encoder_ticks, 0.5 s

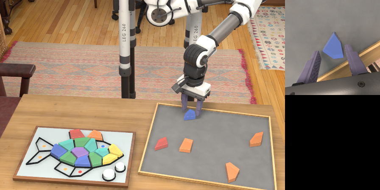R joints -88 109 102 137 85 68 -13, 547 128 44, 0 1 -100, -54 -84 -1, 46. Torso joints 667. Base. Camera 1680 18 946, -80 -5 -60, -6 100 0
1047,3289,3208,3601,3017,2825,1900,46,667,0,0,2048

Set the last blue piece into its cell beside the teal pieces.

1059,3279,3232,3595,3035,2821,1901,29,667,0,0,2048
